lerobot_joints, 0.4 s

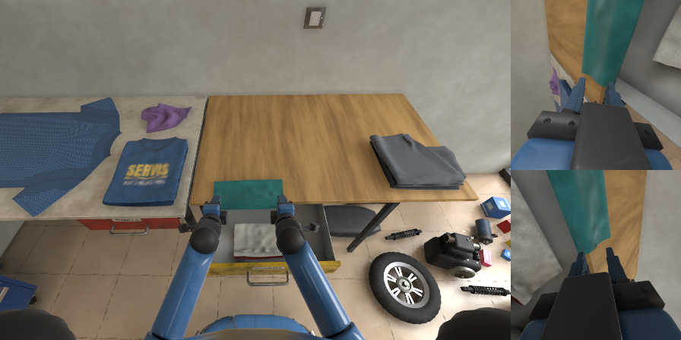R joints -25 -12 113 -27 -52 -58, 517 -95 856, 82 0 -57, 57 0 82, 38. L joints -18 -14 115 -19 -49 -66, 516 136 855, 82 0 -57, -57 0 -82, 39. Torso joints 657. Base. Head 0 52. Camera 106 0 1577, 62 0 -78, 0 -100 0
{"right_j1.pos": -25.4, "right_j2.pos": -11.7, "right_j3.pos": 112.9, "right_j4.pos": -26.7, "right_j5.pos": -51.9, "right_j6.pos": -57.8, "right_grip.pos": 41, "left_j1.pos": -17.5, "left_j2.pos": -14.2, "left_j3.pos": 115.0, "left_j4.pos": -19.4, "left_j5.pos": -48.7, "left_j6.pos": -66.4, "left_grip.pos": 41, "t1.pos": 657.1, "forward.pos": 0.0, "left.pos": 0.0, "turn_left.pos": 0.0, "pan.pos": -0.1, "tilt.pos": 51.7}

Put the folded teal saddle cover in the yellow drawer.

{"right_j1.pos": -28.7, "right_j2.pos": -16.4, "right_j3.pos": 109.0, "right_j4.pos": -41.0, "right_j5.pos": -40.7, "right_j6.pos": -42.8, "right_grip.pos": 48, "left_j1.pos": -20.1, "left_j2.pos": -19.3, "left_j3.pos": 111.1, "left_j4.pos": -32.4, "left_j5.pos": -35.1, "left_j6.pos": -52.8, "left_grip.pos": 48, "t1.pos": 657.1, "forward.pos": 0.0, "left.pos": -0.1, "turn_left.pos": 0.0, "pan.pos": -0.2, "tilt.pos": 51.7}
